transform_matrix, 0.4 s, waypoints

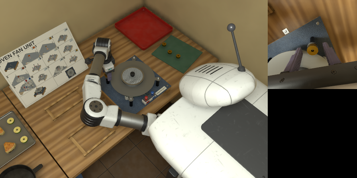R 735 3 142, 0 0 -100, 97 -24 0, 53. Base. Camera -26 486 1311, 42 -37 -83, -66 -75 0
matrix: 0.242 0.970 0.001 0.735 0.970 -0.242 -0.002 0.003 -0.002 0.002 -1.000 0.142; gripper: 0.053
base: 0.000 0.000 0.000

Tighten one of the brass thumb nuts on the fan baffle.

matrix: 0.023 1.000 0.002 0.736 1.000 -0.023 -0.001 0.004 -0.001 0.002 -1.000 0.142; gripper: 0.000
